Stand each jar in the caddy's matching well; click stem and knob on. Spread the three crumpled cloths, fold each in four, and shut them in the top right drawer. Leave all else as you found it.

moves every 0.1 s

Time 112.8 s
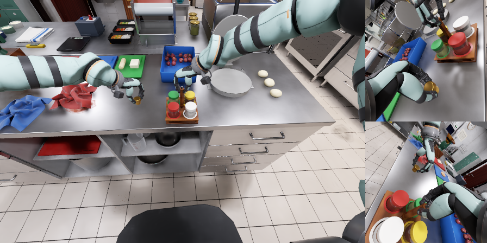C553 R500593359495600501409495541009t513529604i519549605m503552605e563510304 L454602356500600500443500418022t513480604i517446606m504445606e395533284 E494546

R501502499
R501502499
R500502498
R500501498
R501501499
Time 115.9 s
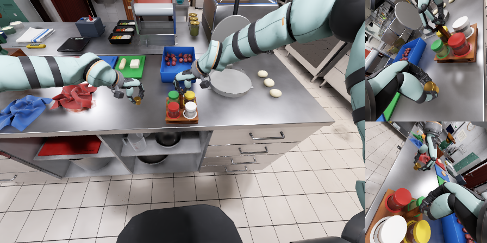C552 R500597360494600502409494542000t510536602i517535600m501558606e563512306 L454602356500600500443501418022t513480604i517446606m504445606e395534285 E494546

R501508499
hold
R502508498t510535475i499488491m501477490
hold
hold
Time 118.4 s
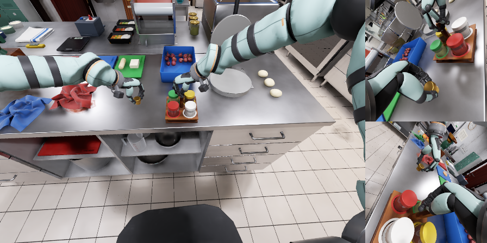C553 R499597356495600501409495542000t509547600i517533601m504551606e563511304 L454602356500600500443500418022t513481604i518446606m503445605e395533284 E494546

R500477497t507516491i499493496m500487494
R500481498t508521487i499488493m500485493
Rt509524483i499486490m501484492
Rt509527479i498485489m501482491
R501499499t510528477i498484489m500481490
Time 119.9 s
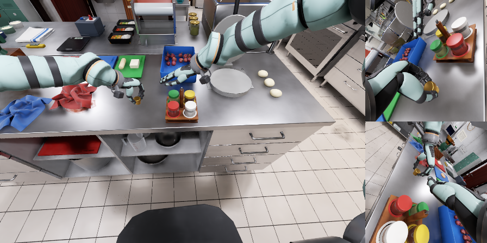C553 R499590356495600501409495541026t546584565i526618585m504626589e562506302 L454602356500600500443500418022t513481604i518446606m503445605e395533285 E494546

R500498499m500503496
R500499500501501501500t501500500
R499500501502502503500t499500501m500500499
R499500502504504506500t500501500i499502497m500499500
R499501503505505507500t500501500i499500499
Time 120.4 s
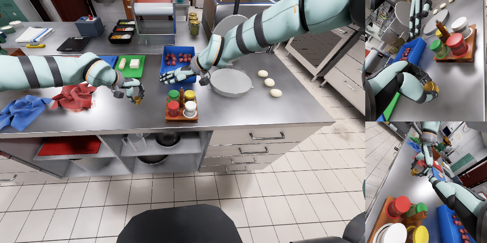C553 R498591357490599505411489544025t546586563i523619584m504629585e565508303 L454602356500600500443500418022t513481604i518446606m503445605e395533285 E494546

R498502503505505508500t500501500
R497502504505506509500m500500501
R497502504506506509500t501500500i500501499
R497502504506506509500i500503496
R497502504506506509500
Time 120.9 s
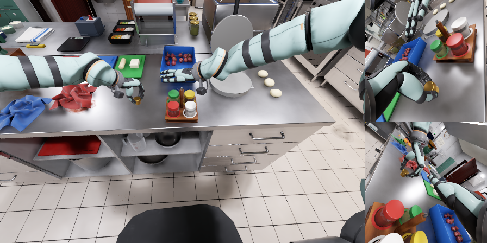C553 R496593360476596516419471552024t547587563i522618585m504629586e575517305 L454602356500600500443500418022t513481604i518446606m503445605e395533285 E494546

R497502504506506509500
R497502504506506509500m500500499
R497505504505505508500
R498511503504504506500
R499514501503502504500
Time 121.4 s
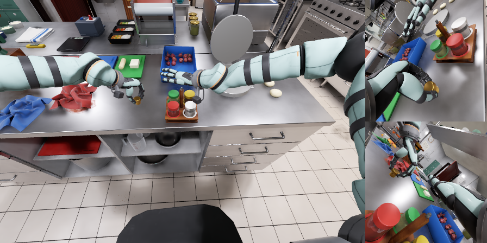C553 R494595363466590527430456556024t547587563i522618585m504628586e582532308 L454602356500600500443500418022t513481604i518446606m503445605e394533285 E494546

R499514499502501502500
R500511499
R500507499m500500501
R500502499 Lt499488498m500505499
R500500498
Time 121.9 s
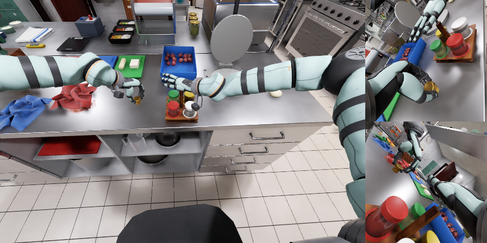C553 R493602364464588530432453556024t547587563i522618585m504629586e584540308 L454602356500600500443500418022t513481604i518446606m503445605e395533284 E494546

hold
hold
Rm500500499
R501500499
R501502500
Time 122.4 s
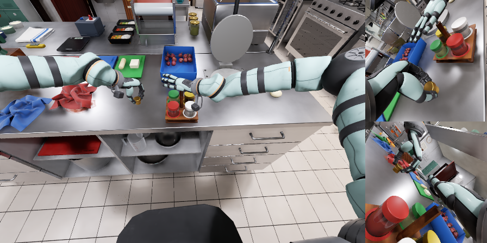C553 R493602364464588530431453556024t547587563i522618585m504628586e584540308 L454602356500600500443500418022t512480605i518446606m503445606e395533285 E494546

R500503500
R500502499
R500502498m500500501
R500502498
R500502499
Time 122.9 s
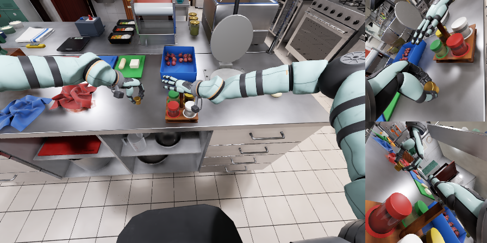C553 R493604364464588530431453556024t547587563i522618585m504629586e584542308 L454602356500600500443500418022t512480605i518446606m503445606e395533285 E494546

R500502499
R500502499
R500501499m500500499
R501501498
R501502498
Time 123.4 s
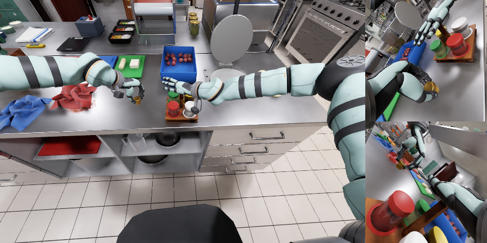C553 R493606364464588530431453556023t547587563i522618585m504628586e584544309 L454602356500600500443500418022t512480605i518446606m503445606e395533284 E494546

hold
R500500499
hold
Rm500500501
hold
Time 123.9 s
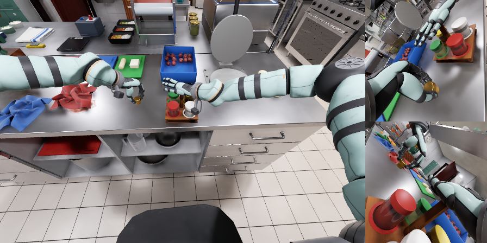C553 R493607364464588530431453556024t547587563i522618585m504629585e584545309 L454602356500600500443500418022t512480605i518446606m503445606e395533284 E494546

Lt501488497m501506498
R501499499
R500500499
R500501499
R500501499m500500499
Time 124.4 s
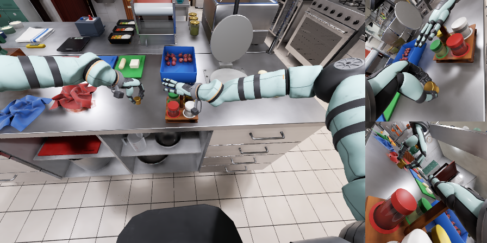C553 R493607364464588530431453556024t547587563i522618585m504629586e584545309 L454602356500600500443500418022t513480605i518446606m504445606e395533285 E494546

R500501499
R501502499
R501503499
R500498499
hold
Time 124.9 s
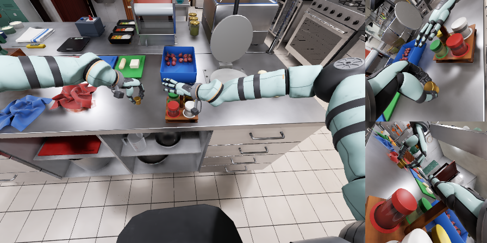C553 R493607364464589530431453556024t547587563i522618585m504628585e583545309 L454602356500600500443500418022t513480605i518446606m504445606e395534285 E494546

hold
hold
hold
hold
R501500499 Lt502488497m500506497
R501503500
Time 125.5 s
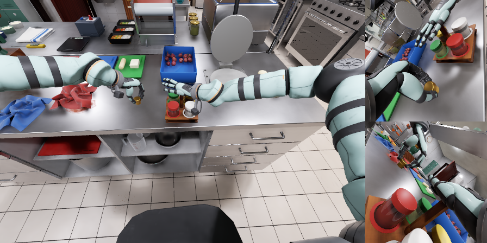C553 R493608364464588530431453556024t547587563i522618585m504628585e584545309 L454602356500600500443500418022t513480605i518446606m504445606e395533285 E494546

R500505499
R500506499
R500507499
R500507500
R500508500
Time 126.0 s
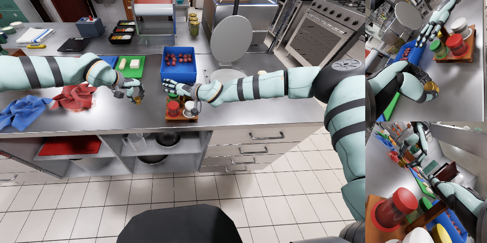C552 R493608365465589530431454556024t547587563i522618585m504628585e583546310 L454602356500600500443501418022t514481605i518446606m504445605e395534286 E494546

hold
R500508499
hold
R500508498500499502500
hold
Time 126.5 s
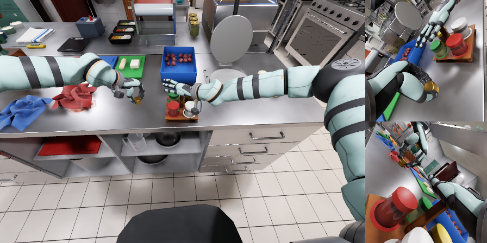C552 R494608365465589529431454556024t547587563i522618585m504628585e583546310 L454602356500600500443501418022t514481605i518446606m504445605e395534286 E494546

hold
hold
R500509498
hold
Lt499487497
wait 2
R500505498
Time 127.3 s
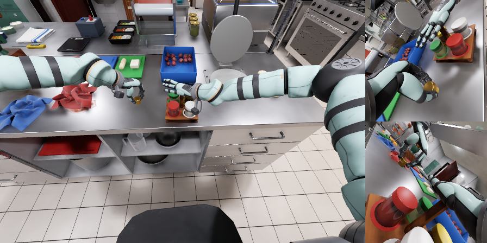C552 R494608365465589529430455556024t547587563i522618585m504628585e583545310 L454602356500600500443501418022t513480605i518446606m504445605e395534286 E494546

R500500498 L501498500
R500491498501501503500 L502495500
R502482498 L503491499500499500500
R511477496502500503500 L504483498500497500500
R520478493 L505476497500496500500
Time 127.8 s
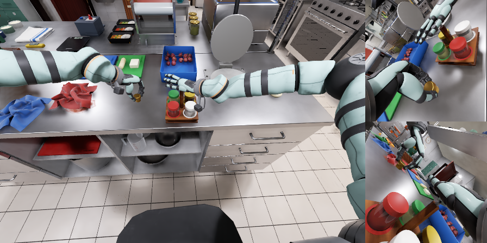C553 R497601363463588530432452556024t547587563i522618585m504628585e587542307 L455597356500600500446500416022t513480605i518446606m504445605e395531284 E494546

R527486492 L507472498500495500500
R531494493m500500501 L509470500500494500500
R532498494 L513471501500495501500
R532499494 L518473502500496501500t501486496i500507498m500506498
R532498493 L522478502500496500500t501484496i500508498m500507498
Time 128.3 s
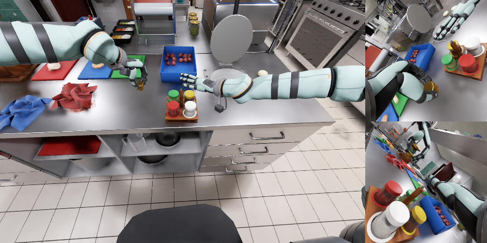C553 R513599360462587530432451555024t547587563i522618585m504629586e601541299 L462583357500600500454500411022t513480604i518446606m504445605e399523285 E494546

R533498492 L526484502500497500500
R532498492 L529491503t501484496i499508498
R531498493 L531495503
R528498494 L531497503
R524499494 L531498503t501488497i499506498m500506498
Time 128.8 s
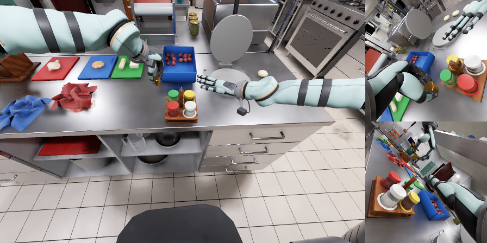C553 R530598356462587530432451555024t547587563i522618585m504629586e613541289 L479579359500600500455499410022t513480604i518446606m503445606e411521291 E494546

R517499495 L531499503
R510498497 L530499503
L530499503
L529499503
L525502502
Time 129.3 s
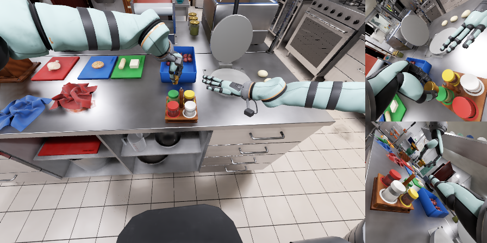C553 R534598356462587530432451555024t547587563i522618585m504629586e616542285 L495580362500600500455499410022t513480604i517446606m503445606e425522296 E494546

L520505501
L511506500
L502505500
L499503499
hold
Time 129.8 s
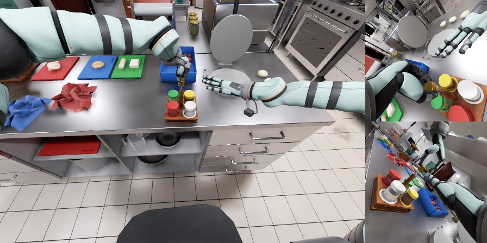C553 R534598356462587530432452555024t547587563i522618585m504629586e616542285 L500583362500600500455500411022t514480604i517446606m503445606e430524298 E494546

hold
hold
Lt499488498m501506498
hold
R498498499 L497498498
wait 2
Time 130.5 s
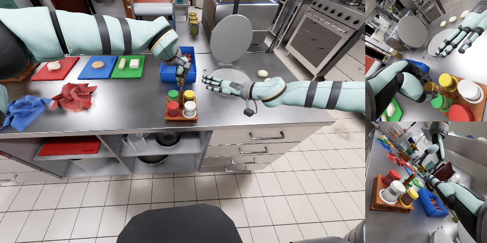C553 R534598356462587530432451555024t547587563i522618585m504629586e616542285 L499583362500600500455500410022t513480605i517446606m504445606e430524298 E494546

R499499499
hold
L500499499
L501500497
L501501496
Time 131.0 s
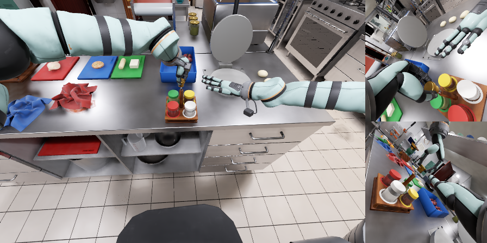C553 R534599356462587530432452555024t547587563i522618585m504629586e616542285 L500583362500600500455500410022t513480605i517446606m504445606e430524298 E494546

L500502497
L500503498
L499503498
L499502499
L499501499
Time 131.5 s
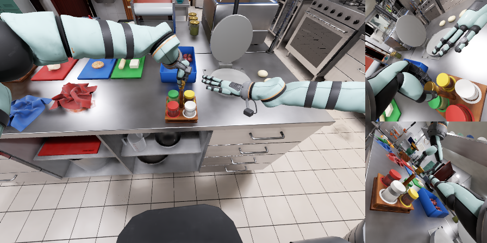C553 R534599356462587530432452555024t547587563i522618585m504629586e616542285 L500586362500600500455500410022t513480605i517446606m504445606e430525298 E494546

L499501499
L499502498
L499502498
L499502499t501488497
L499502499
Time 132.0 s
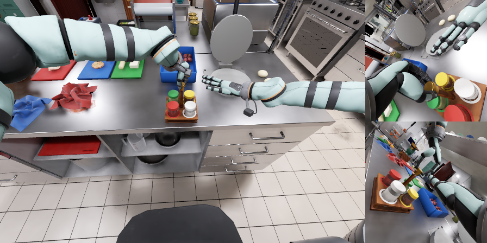C553 R534599356462587530432451555024t547587563i522618585m504629586e616542285 L500587362500600500455500410022t513480605i517446606m504445606e430526299 E494546

L499501498
L499501498
L499501499
L499501499
L499502499
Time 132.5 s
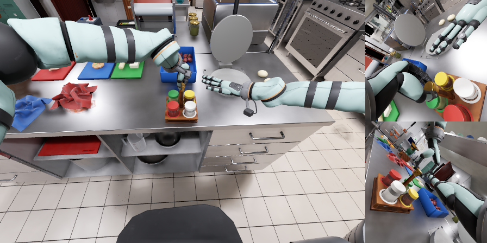C553 R534599356462587530432451555024t547587563i522618585m504629586e616542285 L500588362500600500455500411022t513481605i517446605m504445606e431526299 E494546

L499498499t501485496i500507499m500506498
Lt501484496
Li500507498
Lt501485496m500507497
hold
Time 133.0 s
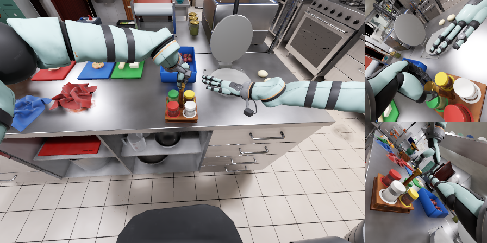C553 R534599356462587530432452555024t547587563i522618585m504629586e616542285 L500588362500600500455500410022t513480605i518446606m503445605e431526299 E494546

hold
Lt501484496i500508498
Lt502474491i499514495m501510496
Lt504466485i499520492m501513494
hold
Lt504466485i498520492m501514494
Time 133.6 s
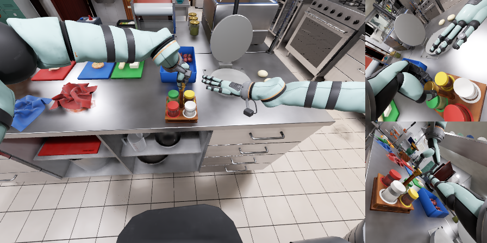C553 R534599356462587530432451555024t547587563i522618585m504629586e616542285 L500588362500600500455500410020t513479604i519447606m503445605e431526299 E494546

Lt504463482i497522490m501516493
L499499499t503467485i497519492m501515494
hold
Li502520492m500514494
Lt502463482i502523490m500515493
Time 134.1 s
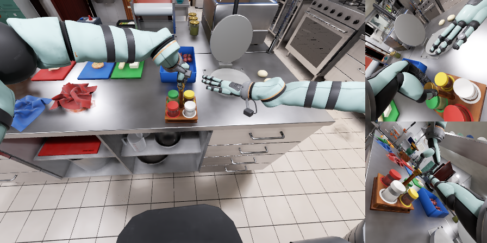C553 R534599356462587530432451555024t547587563i522618585m504629586e615542285 L500588362500600500455500411019t515478604i516448605m504446605e430526299 E494546

Lt501465483i501521491
L499500499t501464482
L499501499t502461479i496519491m501518492
L498502499t503458475i496522488m501519490
L498503499
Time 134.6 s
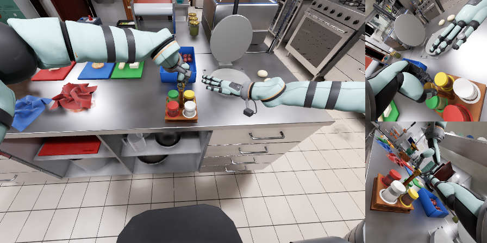C553 R534599356462587530432451555024t547587563i522618585m504629586e615542286 L500588362500600500455500411017t515477604i519451605m505445605e430526299 E494546

L498504500m497519491
L497504500500499500500t502461476i497519490
L497503500t504476485i498522488m498509498
L497502498t505480487
L497502497t505480487i497522487m501509497
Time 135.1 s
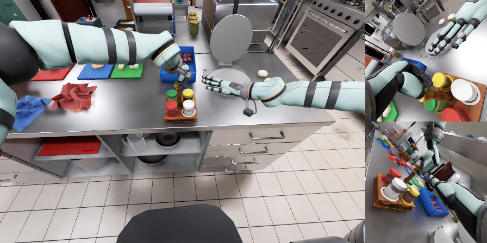C553 R533599356462587530432452556024t547587563i522618585m504629586e615542285 L500590362500600500456500410000t512456597i518458603m504457601e430527299 E494546

Lt505479486i498523486m500510496
L497503498
Lt505478485i497523486m500511495
L496503498
Lt506479485
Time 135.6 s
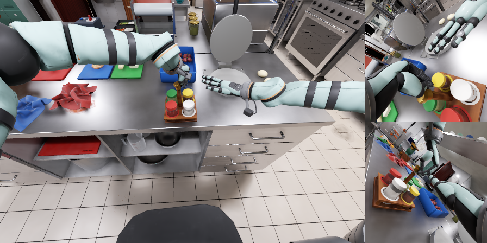C553 R533599356462587530432451555024t547587563i522618585m504629586e615542285 L500590362500600500456500410000t512454597i518462602m503457603e430527299 E494546

Lt506479485i497521487m501512494
hold
Lm501513494
L499501498i498518488
L500501498m500513493
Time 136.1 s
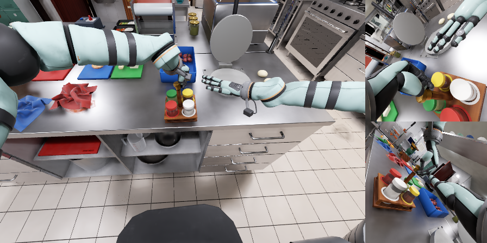C553 R533599356462587530432451555024t547587563i522618585m504629586e615542285 L500591362500600500456500410000t512452597i517465601m504458604e430527299 E494546

L500500498t506480485i498519488m500513492
L499500498
L499500498m501514492
L500499498i498519487
L500499498i498520486
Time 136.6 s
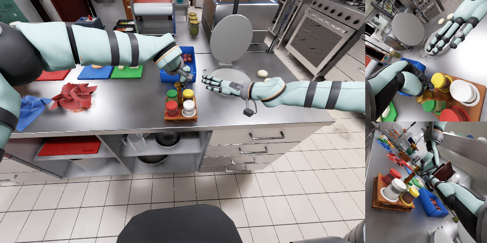C553 R533599356462587530432451555024t547587563i522618585m504629586e615542285 L502591362500600500456500410000t511453597i517465602m503458604e432528299 E494546

L500499498
L500499497t507479485
L500499497
L501499497
hold
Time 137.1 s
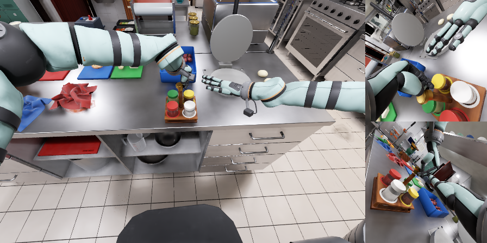C553 R533599356462587530432451555024t547587563i522618585m504629586e615542285 L503591362500600500456500410000t511452597i517465602m503458604e433528299 E494546

L501498498t507479484
L501498498
L501498497
L501498497i497520486m502514492
L501498498
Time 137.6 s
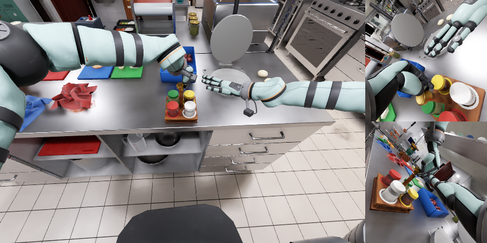C553 R534599356462587530432452555024t547587563i522618585m504629586e616542285 L504591361500600500456500410000t511451597i517465602m503459604e434528299 E494546

L501498499m502513492
hold
Li497520486
Lt507480485i497520487
L501498499t505485490i498516490m501510494
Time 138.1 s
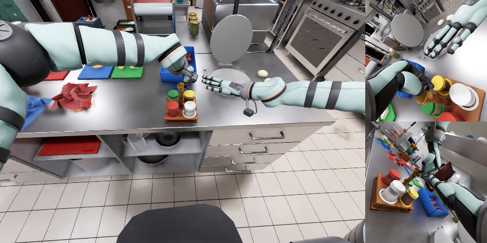C553 R534599356462587530432452555024t547587563i522618585m504629586e616542285 L505591362500600500456500410000t511452597i517465602m503460604e435528300 E494546

L504496499t503491496i499511492m501508496
L505489499t502497500i500507494m501505497
L503480499t500504504i501502497m499503499
L499473498t499510506i503496502m498500501
L494470498t499512506i503495503m499499501
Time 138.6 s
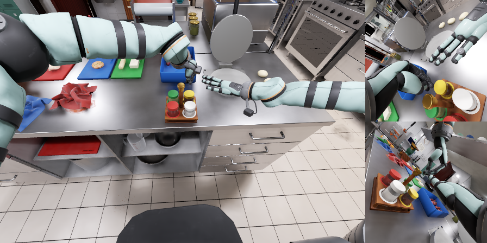C553 R534599356462587530432451555024t547587563i522618585m504629586e616542285 L506584362500600500456500410000t512454600i519463602m503459605e436525299 E494546

L485475498500499500500t498511504i501497502
L475486497500498500500t498509503i501498501
L469493497500498500500
L466496497500498500500m501500500
L466498497500498500500
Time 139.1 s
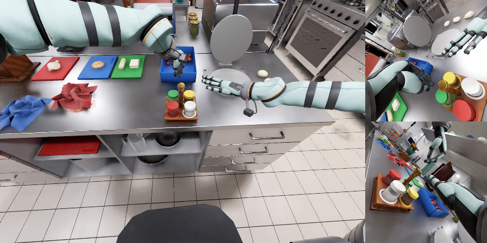C553 R534599356462587530432451555024t547587563i522618585m504629586e616542285 L494577361500600500459500409000t512455601i520461603m503459605e425520295 E494546

L467499497500498500500t497509503i501499501
L468501496499497500500
L468503496499497500500
L467504497500497500500i501499500m499500500
L467506498500497500500
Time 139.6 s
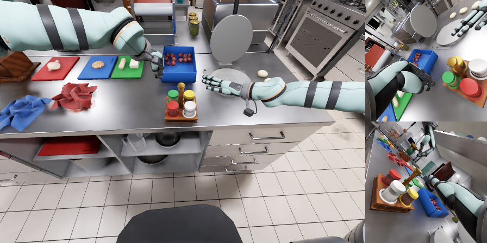C553 R534599356462587530432451555024t547587563i522618585m504629586e616542285 L476578360500600500463500407000t512455601i521461604m503459605e411519291 E494546

L468507497500497500500t496508502
L469509497500497500500t496508502
L469509498500496500500i501499501
L469509498500496500500
L470510497500497501500
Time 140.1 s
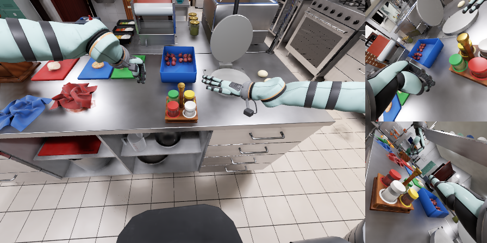C553 R534599356462587530432451555024t547587563i522618585m504629586e616542285 L459584359501600500470501405000t512457601i522460604m502460605e400522286 E494546

L470510497500497501500m501499500
L472509497499497500500
L475508497500497500500
L481505498500497500500i499500500
L488503498
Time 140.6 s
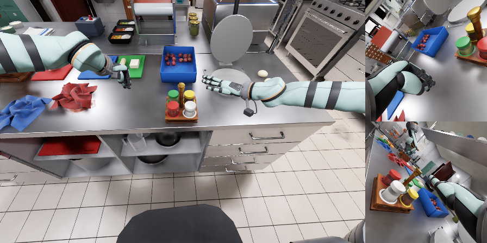C553 R534599356462587530432452555024t547587563i522618585m504629586e616542285 L445589359500600500475500403000t512458601i522460604m503460605e393525281 E494546

L494501499
hold
Lm499499501
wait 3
Li501500500m500499500
hold
hold
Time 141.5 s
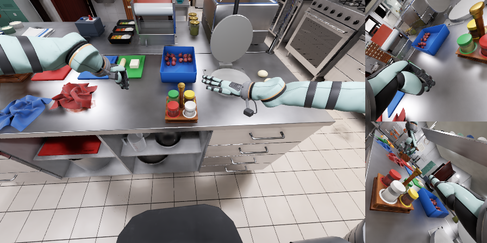C553 R534599356462587530432452555024t547587563i522618585m504629586e616542285 L444590359500600500475500403000t512458602i522460604m503460605e393525281 E494546

R497497499 Lt496507502i500499500m500498501
R492496500 Lt496517504i500489503m499489503
R485495502 Lt496532504i501475503m499473503
R479493503 Lt496538502i500467500m499466501
R474491504500500499500 Lt500527499i499474498m501476498
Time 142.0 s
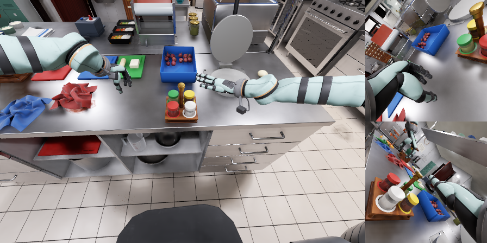C553 R526597357462588530432452555024t547587563i522618585m504629586e612540289 L444590359500600500475500403043t508489605i523433607m502433608e393525281 E494546

R471489505 Li498485498m501486498
R469489505m500500499 Lt502506499i497494499m501495499
R469489504 Lt502502500
R470490504500500499500 Li498500500
R470490505
